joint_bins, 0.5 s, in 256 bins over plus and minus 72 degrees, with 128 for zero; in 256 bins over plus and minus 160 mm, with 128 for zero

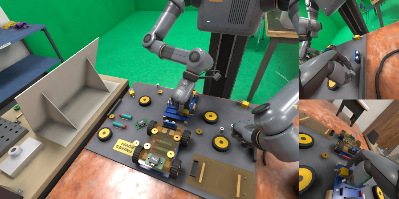R joints 41 30 -63 108 10 -93 83, 553 -22 59, 5 -4 -100, 98 -19 5, 11, tips 14 26 124, 25 63 125, 6 45 64, -14 42 57. L joints 57 39 -48 57 102 -105 -112, 574 225 33, -5 -2 -100, 74 67 -5, 0, tips 16 -36 123, 25 -58 124, 6 -45 64, -14 -43 56. Torso joints 594. Camera 992 162 595, -56 -45 -69, -53 84 -12

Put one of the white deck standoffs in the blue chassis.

129 133 134 133 133 126 124 71 131 119 128 129 137 128 128 126 135 128 128 131 118 141 135 168 136 154 181 0 128 129 129 128 128 128 128 128 128 128 128 128 128
